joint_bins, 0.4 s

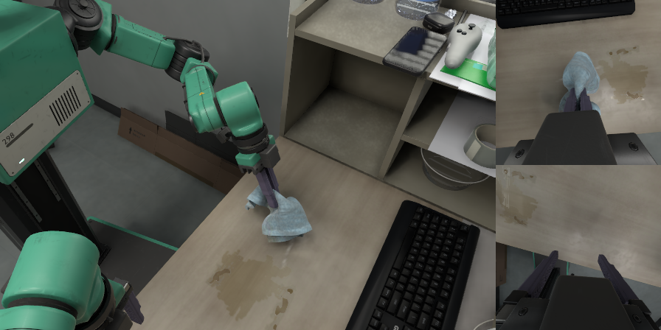R joints 88 65 -77 88 -91 101 -157, 448 -277 183, 0 0 -100, 0 -100 0, 80. L joints 49 35 -55 108 45 -86 43, 551 105 96, 40 -13 -91, -23 -97 4, 6. Torso joints 684. Camera 669 -357 739, -24 62 -75, 93 37 0

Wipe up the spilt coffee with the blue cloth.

128 128 128 128 128 128 128 255 128 134 133 131 129 127 128 18 128
